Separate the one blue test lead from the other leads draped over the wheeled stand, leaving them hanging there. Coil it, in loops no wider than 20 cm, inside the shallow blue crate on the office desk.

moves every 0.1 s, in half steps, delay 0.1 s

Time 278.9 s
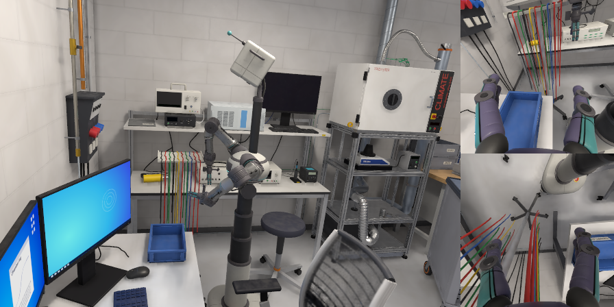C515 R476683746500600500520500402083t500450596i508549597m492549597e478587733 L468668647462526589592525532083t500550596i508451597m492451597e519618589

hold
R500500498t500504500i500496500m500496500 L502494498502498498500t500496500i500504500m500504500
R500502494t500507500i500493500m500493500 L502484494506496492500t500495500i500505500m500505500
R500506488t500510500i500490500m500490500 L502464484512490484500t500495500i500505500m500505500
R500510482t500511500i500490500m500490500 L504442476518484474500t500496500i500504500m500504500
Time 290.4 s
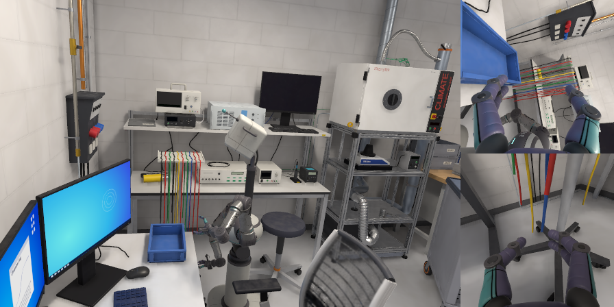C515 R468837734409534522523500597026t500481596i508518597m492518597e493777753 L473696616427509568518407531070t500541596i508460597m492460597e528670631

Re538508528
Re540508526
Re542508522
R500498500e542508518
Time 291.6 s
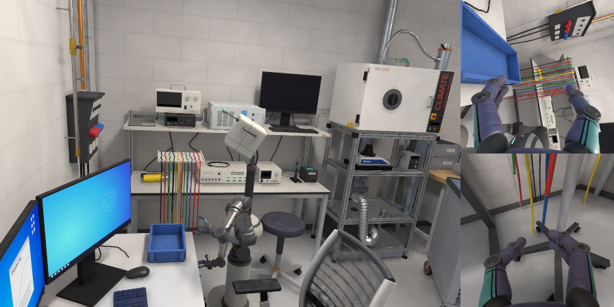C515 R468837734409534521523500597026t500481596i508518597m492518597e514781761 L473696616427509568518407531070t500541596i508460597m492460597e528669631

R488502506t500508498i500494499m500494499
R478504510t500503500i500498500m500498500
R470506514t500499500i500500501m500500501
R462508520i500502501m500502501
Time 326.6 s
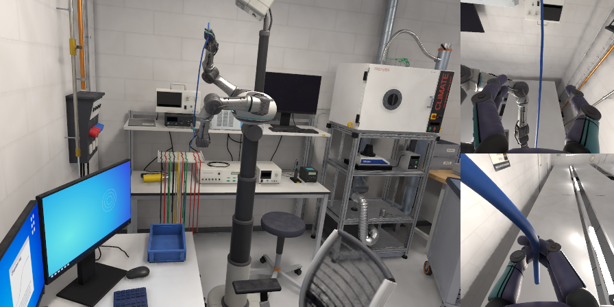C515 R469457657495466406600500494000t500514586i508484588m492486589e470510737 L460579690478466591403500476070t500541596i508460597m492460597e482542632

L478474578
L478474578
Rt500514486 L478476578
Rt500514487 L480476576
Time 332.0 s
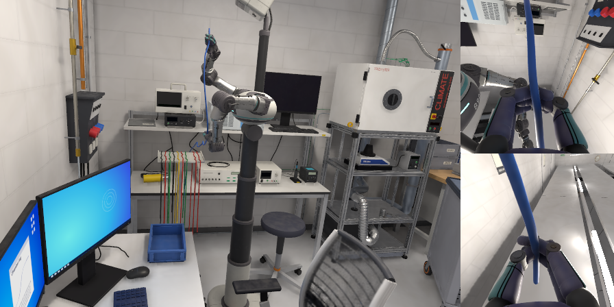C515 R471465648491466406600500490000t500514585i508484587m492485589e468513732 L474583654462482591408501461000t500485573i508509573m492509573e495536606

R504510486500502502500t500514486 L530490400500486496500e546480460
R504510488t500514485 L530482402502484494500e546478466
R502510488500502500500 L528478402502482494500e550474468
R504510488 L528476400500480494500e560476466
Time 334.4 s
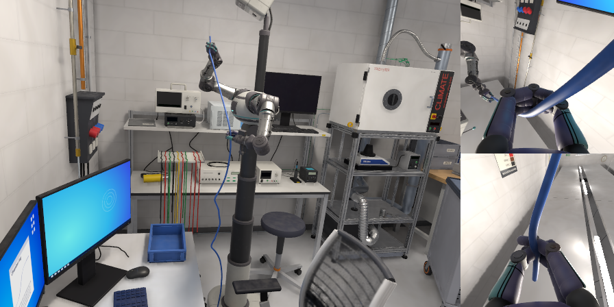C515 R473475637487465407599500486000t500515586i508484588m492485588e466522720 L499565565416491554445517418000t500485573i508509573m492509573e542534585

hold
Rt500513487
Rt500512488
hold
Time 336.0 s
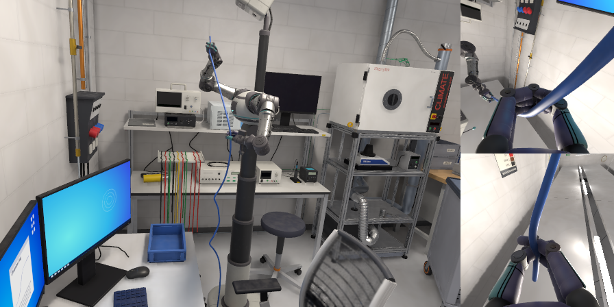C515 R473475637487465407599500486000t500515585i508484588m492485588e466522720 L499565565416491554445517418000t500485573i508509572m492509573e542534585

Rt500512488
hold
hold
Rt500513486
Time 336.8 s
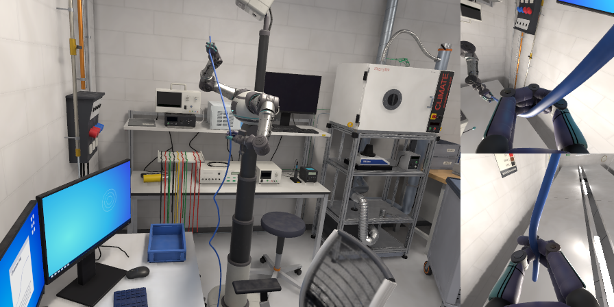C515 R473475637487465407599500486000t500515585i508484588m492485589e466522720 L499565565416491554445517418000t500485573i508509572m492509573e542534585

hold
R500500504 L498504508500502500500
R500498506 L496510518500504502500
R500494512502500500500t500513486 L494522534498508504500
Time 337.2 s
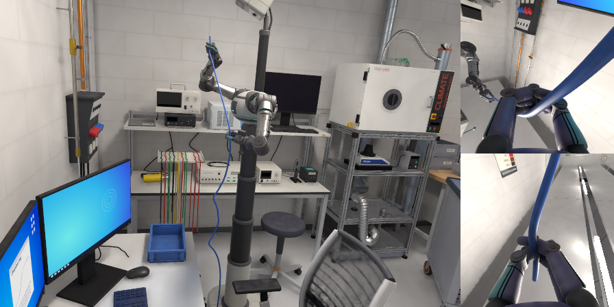C515 R473474637487466407599500486000t500515585i508484587m492485588e466522721 L498566567417491555444517419000t500485573i508509572m492509573e539533585

R500490518 L492534550496512504500
R498486524502498500500t500512488 L486546568496516506500
R496484530 L482556582496520508500
R496486530502498500500 L482560588496522508500m500505492
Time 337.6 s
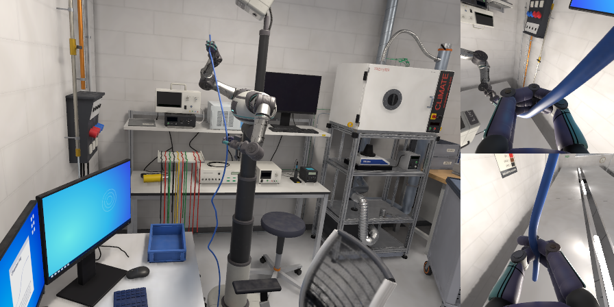C515 R473472642488467407599500487000t500515585i508484588m492485588e466519725 L495575581425489565434512426000t500485573i508509572m492509572e538535584

R498486530t500513487 L484560588496522508500
R498484528502498500500t500513486 L484558584496520508500
R498486526504498500500 L484554578494518506500
R496486526t500513485 L484552580496518506500
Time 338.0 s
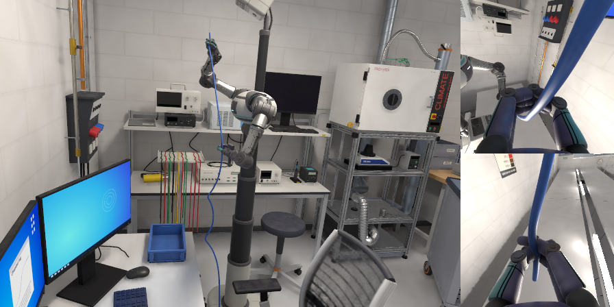C515 R472469648489468406599500488000t500515585i508484588m492486589e467516732 L491588600436487576423506436000t500485573i508509572m492509572e535543585

R496486528502498500500t500513487 L480550588496520506500
R496484530e512482534 L476544596496520506500e444532516
R496482532502498500500e512482534 L474532602498520506500
R498482532502496500500t500513486e510488530 L472520606500518504500
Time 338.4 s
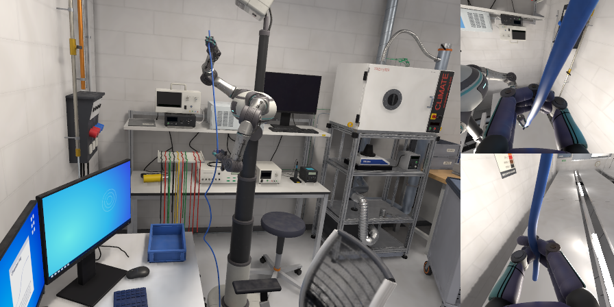C515 R471466654490470405599500490000t500515586i508484588m492486589e469513739 L486597621449486585414501449000t500484573i508509572m492509572e522550588

R498484530t500513485 L470506608500516502500
R496484530502498500500 L466498610500516500500
R496484530504498500500 L466494610500518500500
R496484530t500512488 L468494610500518500500
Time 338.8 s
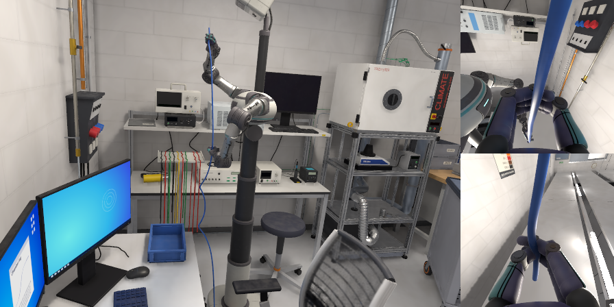C515 R470463660492471405600500492000t500515584i508484587m492486589e470511743 L480598642459485590409500458000t500485573i508510572m492510572e513551592

R498484530502498500500 L466492612502516500500
R498484530 L466492612502514500500
R496486530502498498500t500513487 L468494608500514500500
R496486528502498498500t500513486 L470494600500514502500
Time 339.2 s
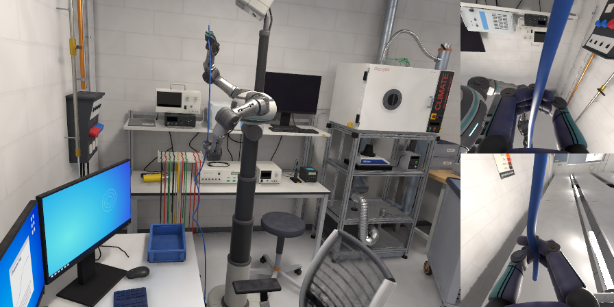C515 R469459667493473404600500493000t500515586i508484587m492485589e470512746 L472597670472484594404500471000t500485573i508510572m492510572e497555605

R498488524502498500500e506496514 L474494586502512502500
R500490518t500513485e506494514 L482496566502510500500
R502492512t500512487e504496508 L488496542500506500500
R500498506 L494498524500504500500
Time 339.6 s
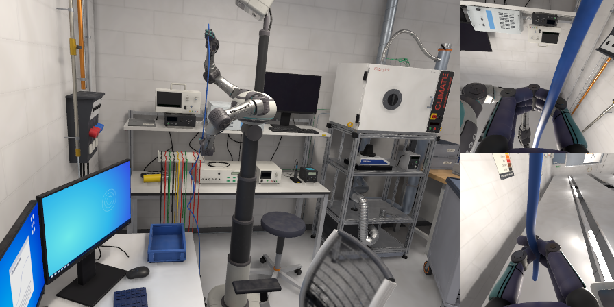C515 R469457671494474404600500494000t500515585i508484587m492486589e471511748 L467596684479482596402500478000t500484573i508510572m492510572e492557614

R500508500502498500500 L498500510
R500520498
R502538500504496500500
R502556502508494500500t500513486
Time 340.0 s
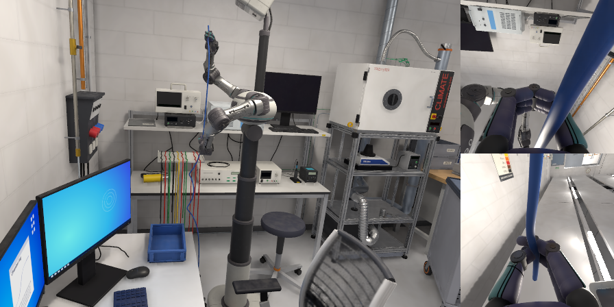C515 R468461672495475403600500495000t500515585i508483587m492485588e471512750 L467596686480482596402500480000t500485573i508510572m492510572e490558616

R502574502510494500500
R500588500512492500500t500512488
R500594500514492500500
R502596500514492500500
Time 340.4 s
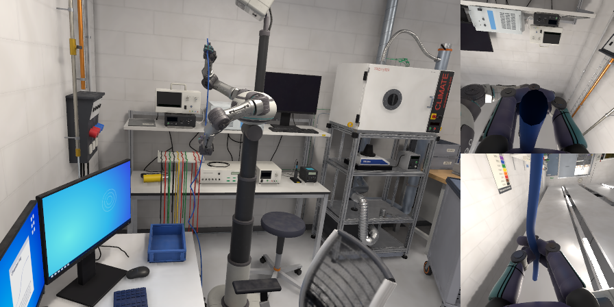C515 R469481672501485401600500501000t500515585i508484587m492485588e468524756 L467596686480482596402500480000t500485573i508510572m492510572e490558616

R502596500514492500500
R502596500512492500500
R502596498512490502500t500513486
R504594494512492502500
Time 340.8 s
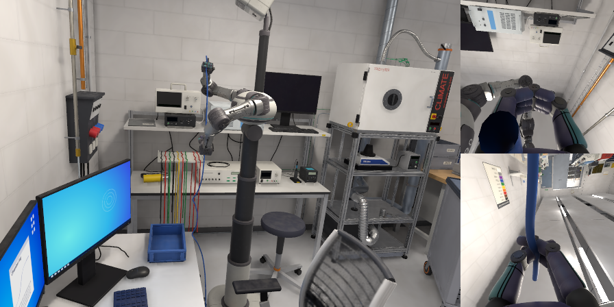C515 R469500672507493401600500507000t500515585i508484587m492485588e468532760 L467596686480482596402500480000t500484573i508510572m492510572e490558616

R504594490512494500500t500512487
R504594484512494500500t500512488
R506594480512494502500 L500498500
R506592476510494502500e498548486
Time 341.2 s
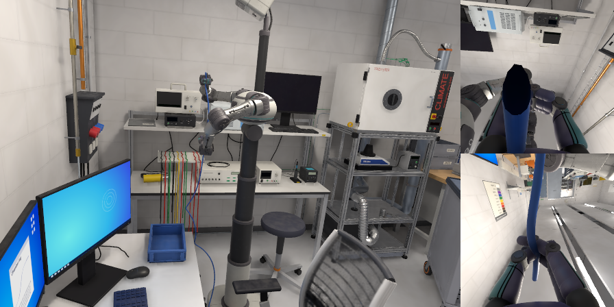C515 R470524668513503401599500513000t500515585i508484587m492485588e468545762 L467596686480482596402500480000t500485573i508510572m492510572e490558616

R506592472510494500500t500512486
R508592468508496500500
R508592468508496502500
R508590470510496502500t500512489
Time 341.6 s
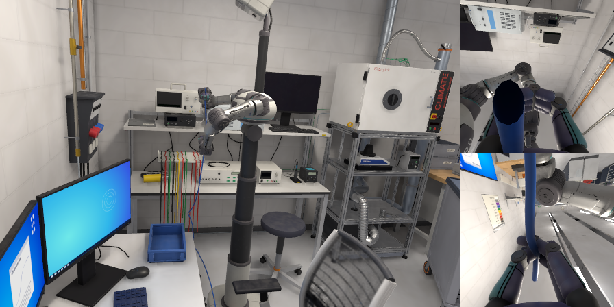C515 R471542663516508402599500516000t500516584i508484587m492485588e468553759 L467595686480482596402500480000t500484573i508510572m492510572e490558616

R508588470510496502500
R506584472508496502500
R506570476506496502500t500512487
R506554482506498500500
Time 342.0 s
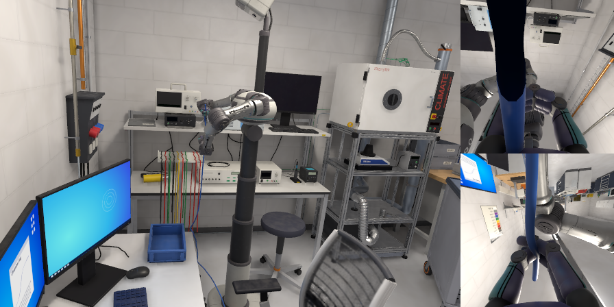C515 R473561656519515403598500520000t500515586i508484587m492485588e468561753 L467596686480482596402500480000t500484573i508510572m492510572e490558616

R504536488t500513485e508522488
R502522494502500500500t500512487
Rt500512488
R500504500
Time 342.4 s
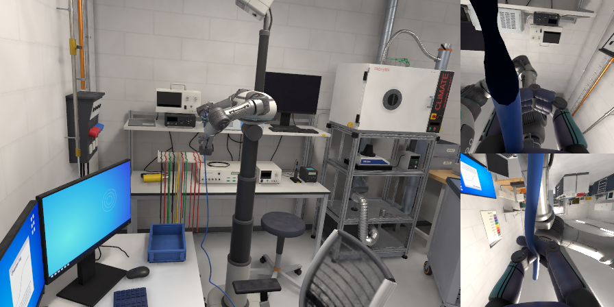C515 R474568654520518404598500520000t500516584i508484587m492485588e470566750 L467596686480482596402500479000t500484572i508510572m492510572e490558616

hold
Rt500512487
hold
Rt500512486
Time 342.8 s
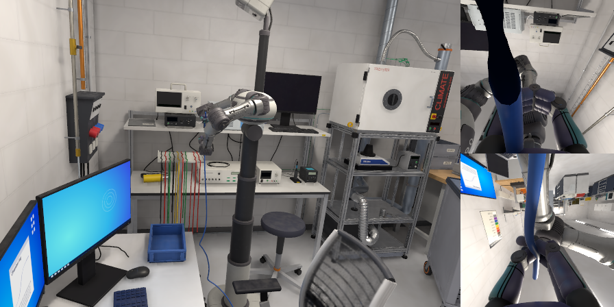C515 R473568654520518404598500520000t500515585i508483587m492485588e470566750 L467596686480482596402500479000t500484573i508510572m492510572e490558616

hold
Rt500512488
Rt500511489
hold
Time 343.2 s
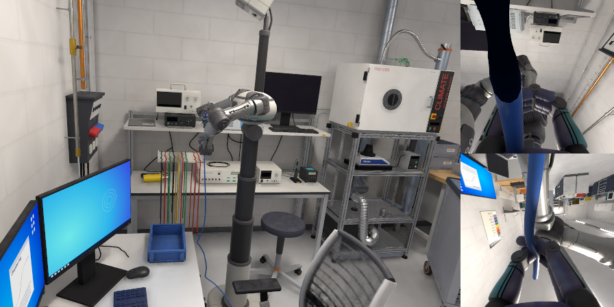C515 R473568654520518404598500520000t500516585i508483587m492485588e470566750 L467596686480482596402500479000t500484572i508510572m492510572e490558616

Rt500512488
Rt500512487
hold
hold
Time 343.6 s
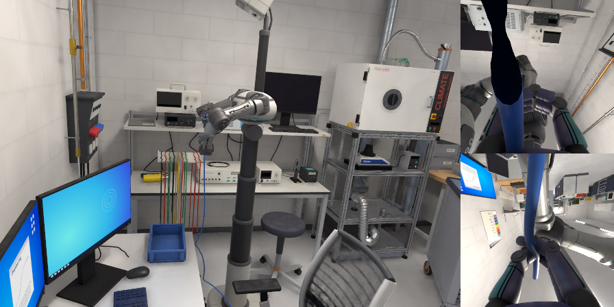C515 R473568654520518404598500520000t500516585i508483587m492485588e470566750 L467596686480482596402500479000t500484572i508510572m492510572e490558616

Rt500512488
hold
hold
hold
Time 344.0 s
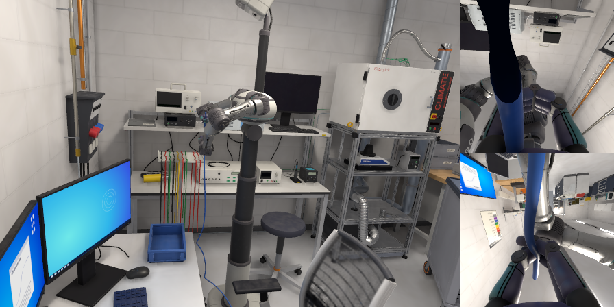C515 R473568654520518404598500520000t500516585i508483587m492485588e470566750 L467596686480482596402500479000t500484572i508510572m492510572e490558616

Rt500512486
hold
hold
Rt500511489
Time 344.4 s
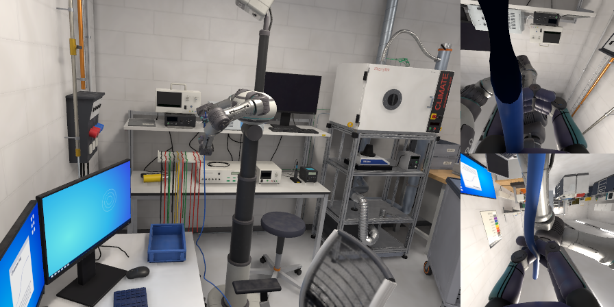C515 R473568654520518404598500520000t500516584i508483587m492485588e470566750 L467596686480482596402500479000t500484572i508510572m492510572e490558616

hold
hold
Rt500512488
R502500498498498508500
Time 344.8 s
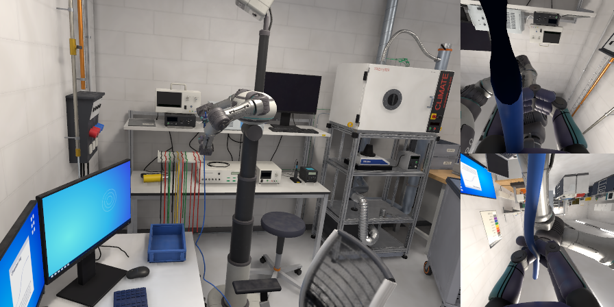C515 R473568654520518404598500520000t500516585i508483587m492485588e470566750 L467596686480482596402500479000t500484572i508510572m492510571e490558616

R506502486492494536500
R510506478488488564500t500512486
R510504480486486576500t500512488
R508500490484486582500
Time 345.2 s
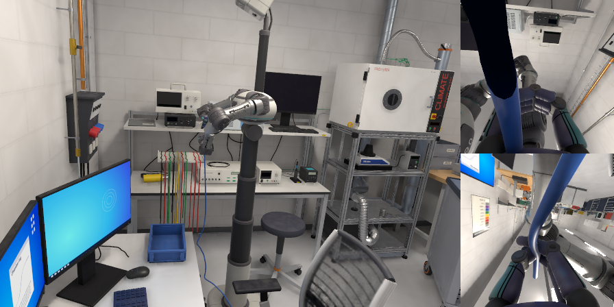C515 R475570651520519404591533526000t500516584i508483587m492486589e469566748 L467595686480482596402500480000t500484572i508510572m492510571e490557616

R508498502482484588500t500511489e498496502
R506496510482482592500t500511488e500496508
R506496512482480594500e500494512
R504496512482480596500t500511487
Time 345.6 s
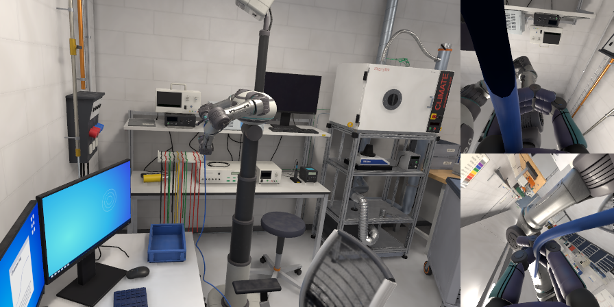C515 R476570652520519404546585526000t500516585i508484587m492485588e469566748 L467595686480483596402500480000t500484572i508510571m492510571e490557616

R506498508482480598500t500511488
R506498506480480600500t500510490
R506498506480480600500
R506496506482480600500
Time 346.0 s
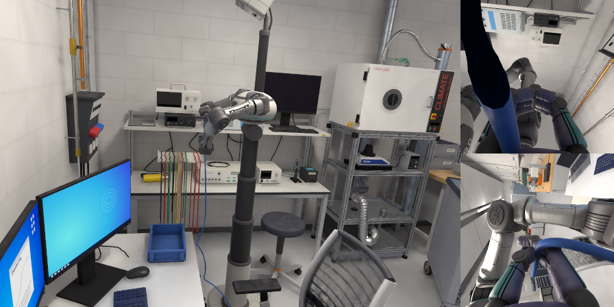C515 R477571654520520404474595514000t500516584i508484587m492485588e468564750 L467595686480483597402500480000t500484572i508510571m492511571e490557616

R506496504482478600500t500511489e494482502
R506496504482478598500t500511488
R506498504484480596500
R506496504484480594500
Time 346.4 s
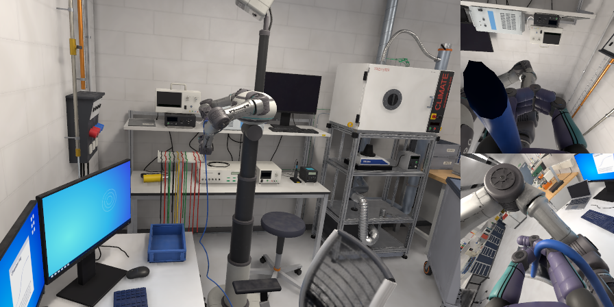C515 R479571655519521404411545492000t500517584i508484588m492485588e467559752 L467595686480483597402500480000t500484572i508510571m492510571e490557616

R506498504484480588500t500510489
R506500504486480584500t500510490
R506500504486480578500
R500498502490488570500
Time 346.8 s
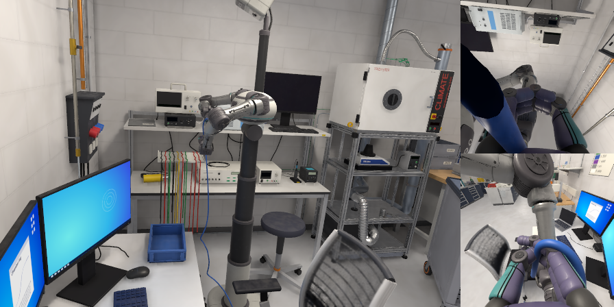C515 R479571656520522404403489478000t500517584i508484587m492485588e466554752 L467595686480483596402500480000t500484572i508510571m492511571e490557616

R478498492496510554500t500511488
R452500486504534542500e528590492
R426506488516550544500e522572478
R406512494530556550500t500510490e508536464
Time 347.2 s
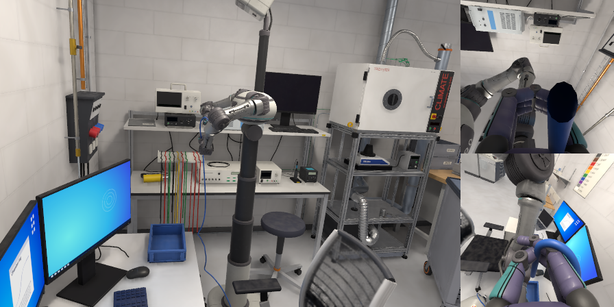C515 R472572654497527404413452489000t500517583i508484588m492485588e469564751 L467595686480482596402500480000t500484572i508511571m492511571e490557616

R398522508548556550500
R396532528564554544500
R404538558578550534500t500511489e474452472
R422540586590544522500m500488489e478452482
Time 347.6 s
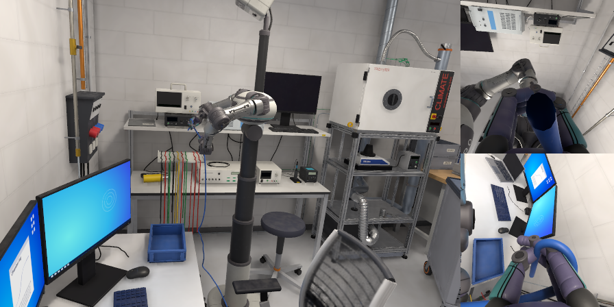C515 R449578658448551431433426496000t500516584i508484588m492484588e468565744 L466595686480483596402500480000t500484572i508510571m492511571e490557616

R450538608598536506500t500511488e482450488
R476532618602528490500t500511487e484450490
R504524616598520472500t500511488e488456490
R528518608592514454500t500510489m500489488e488442490
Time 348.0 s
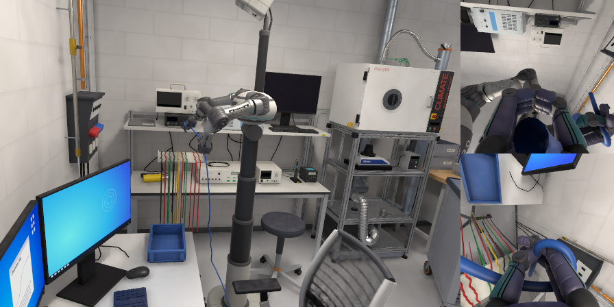C515 R441588682437577494429439463000t500517584i508484588m492484588e464556740 L466595687482484597402499481000t500484572i508511571m492511571e489556617

R550516590578508438500t500510490e488424486
R562512576564506428500e492430486
R572512564544504418500t500510489m500489489e498448496 Le502502498
R582512550522502410500e502460508
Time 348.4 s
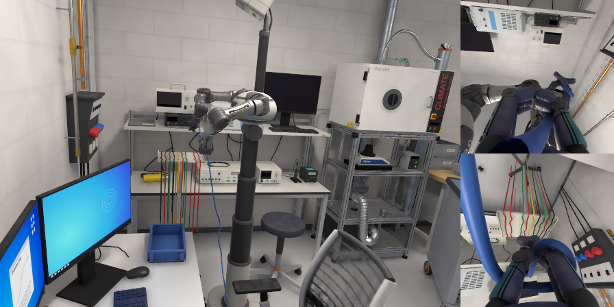C515 R454591702484587546413510451000t500517584i508484587m492483587e462540736 L467595686480483597402500480000t500484572i508511571m492510572e490557616

R594512532500502406500e502484522
R602510516480506408500t500510490e502518540
R610506494458510414500
R614498470440514422500
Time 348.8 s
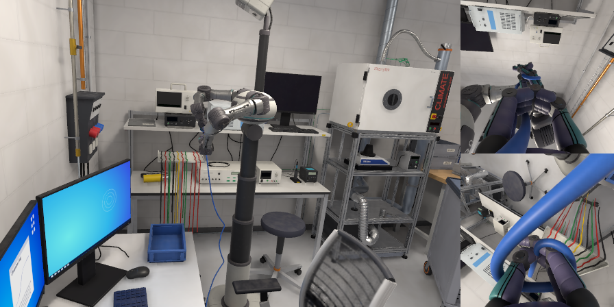C515 R477594705544583535435556449000t500517584i508484587m492483587e462542744 L467595686480482596402500480000t500484572i508511571m492510571e490557616

R608482442424520432500t500510489
R594466416414526444500t500511488
R566452398408534462500t500511487e522564530
R534442388406542478500
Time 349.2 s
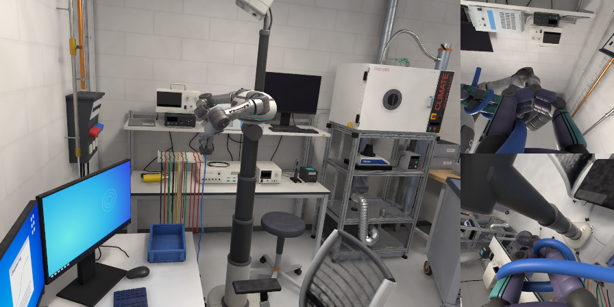C515 R496587687576561477445542428000t500517585i508484587m492483587e466555752 L467595686480482596402500479000t500483572i508511571m492510571e490557616

R500440392410548494500
R472444402418552508500t500510489
R452452418428556524500
R444462436444556532500
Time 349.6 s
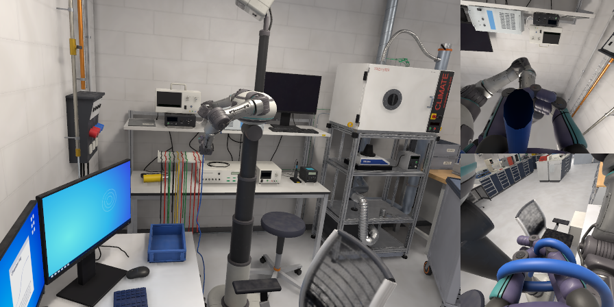C515 R491575665555532423419496441000t500517584i508484588m492483587e470564754 L467595686480483596402500479000t500484572i508511571m492510571e490557616

R452476458466544530500
R464488476484530524500t500510488
R470492484492524520500
R472494484492524518500
